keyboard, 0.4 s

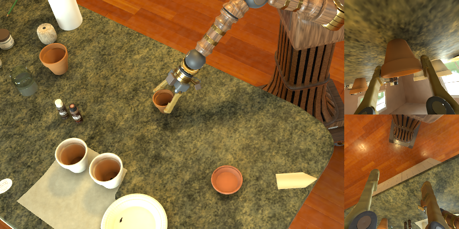R 96 1208 1380, 0 100 0, 17 0 -99, 100. L -188 1435 1028, -64 71 -29, 41 0 -91, 87. Camera 2404, -9 83 55, 99 11 0

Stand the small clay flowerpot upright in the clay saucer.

L> d26 r39 s39 q7 x13
